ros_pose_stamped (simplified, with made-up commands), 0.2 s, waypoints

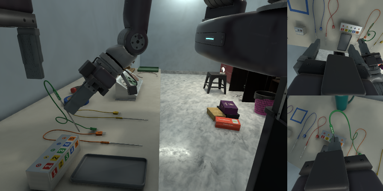R 455 57 148, 62 37 -69, 52 -86 0, 2. L 465 198 253, 0 0 -100, 0 -100 0, 94. Camera 244 430 319, 9 -94 -33, -100 -10 1
right_pose: {position: {x: 0.4552, y: 0.0571, z: 0.1476}, orientation: {x: -0.885, y: -0.247, z: -0.380, w: 0.105}}
right_gripper: {position: 0.0016}
left_pose: {position: {x: 0.4651, y: 0.1977, z: 0.2527}, orientation: {x: 1.000, y: 0.000, z: -0.001, w: 0.000}}
left_gripper: {position: 0.0940}

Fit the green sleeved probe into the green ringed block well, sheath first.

right_pose: {position: {x: 0.4764, y: 0.0911, z: 0.1338}, orientation: {x: -0.816, y: -0.182, z: -0.535, w: 0.121}}
right_gripper: {position: 0.0003}
left_pose: {position: {x: 0.4651, y: 0.1971, z: 0.2525}, orientation: {x: 1.000, y: 0.000, z: -0.001, w: 0.000}}
